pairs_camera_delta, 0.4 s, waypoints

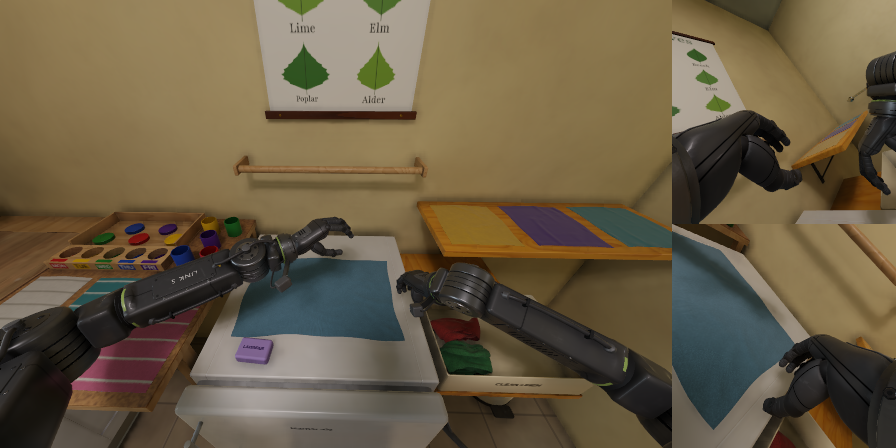R 177 188 557, -2 77 63, -26 -62 74, 45, tips 13 10 105, 18 68 106, 4 68 105, -11 69 102, -23 71 92. L 17 44 516, 77 29 57, -46 87 17, 34, tips 12 -16 104, 18 -63 105, 3 -63 106, -11 -63 102, -23 -65 92. Base. Head 0 34. Camera 663, 0 -82 -57

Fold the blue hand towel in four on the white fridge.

R: position x=+0 y=+0 z=+0 rotation rx=+0.0 ry=+0.1 rz=-0.2 grip=+1 thumb thumb_x=+0 thumb_y=+0 thumb_z=+0 index index_x=+0 index_y=-1 index_z=+0 middle middle_x=+0 middle_y=+0 middle_z=+0 ring ring_x=+0 ring_y=-1 ring_z=+0 little little_x=+0 little_y=-1 little_z=+0 | L: position x=-131 y=-5 z=+115 rotation rx=-19.4 ry=-39.3 rz=-16.6 grip=-1 thumb thumb_x=+0 thumb_y=+0 thumb_z=+0 index index_x=+0 index_y=+0 index_z=+0 middle middle_x=+0 middle_y=+1 middle_z=+0 ring ring_x=+0 ring_y=+1 ring_z=+0 little little_x=+0 little_y=+0 little_z=+0 | base forward=+0 left=+0 turn_left=+0.0
